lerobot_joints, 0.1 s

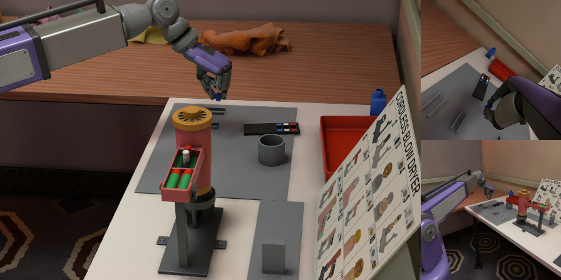R joints -47 96 154 -24 -67 42, 584 500 99, 0 0 -100, 99 16 0, 0, tips 16 41 121, 16 64 122, 7 33 75, -8 29 66, -17 31 59. Torso joints 498. Base. Camera 1076 -865 795, -31 82 -49, 94 33 -4
{"j1.pos": -47.5, "j2.pos": 96.0, "j3.pos": 154.4, "j4.pos": -23.7, "j5.pos": -67.1, "j6.pos": 41.7, "grip.pos": 0, "thumb_x.pos": 15.5, "thumb_y.pos": 41.4, "thumb_z.pos": 121.2, "index_x.pos": 15.8, "index_y.pos": 64.2, "index_z.pos": 122.4, "middle_x.pos": 6.6, "middle_y.pos": 33.4, "middle_z.pos": 74.7, "ring_x.pos": -7.7, "ring_y.pos": 29.1, "ring_z.pos": 66.2, "little_x.pos": -17.1, "little_y.pos": 30.8, "little_z.pos": 58.6, "t1.pos": 497.8, "forward.pos": 0.0, "left.pos": 0.0, "turn_left.pos": 0.0}

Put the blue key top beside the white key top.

{"j1.pos": -44.0, "j2.pos": 99.6, "j3.pos": 134.3, "j4.pos": -21.6, "j5.pos": -69.4, "j6.pos": 37.2, "grip.pos": 0, "thumb_x.pos": 15.7, "thumb_y.pos": 47.2, "thumb_z.pos": 119.1, "index_x.pos": 16.4, "index_y.pos": 59.8, "index_z.pos": 121.4, "middle_x.pos": 6.5, "middle_y.pos": 32.9, "middle_z.pos": 73.5, "ring_x.pos": -7.8, "ring_y.pos": 29.5, "ring_z.pos": 64.9, "little_x.pos": -16.5, "little_y.pos": 30.8, "little_z.pos": 59.1, "t1.pos": 497.8, "forward.pos": 0.0, "left.pos": 0.1, "turn_left.pos": 0.0}
